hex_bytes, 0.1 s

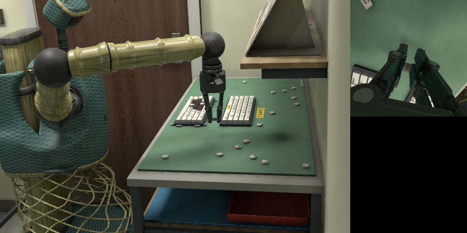R 92 519 1480, 0 100 0, -99 0 11, 16. Base. Camera 600, -2 33 94, 100 7 0

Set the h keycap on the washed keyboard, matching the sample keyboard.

7387EB7F58048055CCE98800800800
